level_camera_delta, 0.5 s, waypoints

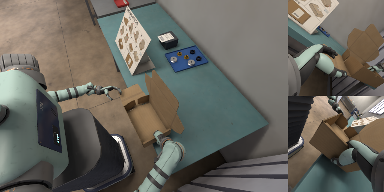R 53 774 167, -1 100 1, -39 -1 92, 5, tips 13 35 104, 17 52 105, 3 53 104. L -205 771 449, 68 0 -74, -74 0 -68, 56, tips 13 -5 104, 18 -74 105, 3 -74 105. Base. Camera 1589, -2 87 50, 100 3 0

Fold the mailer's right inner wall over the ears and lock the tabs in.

R500500500499500500507t500496501i500504501m500504500 L500500500500500500501t500500500i500501500m500500500 B500500500
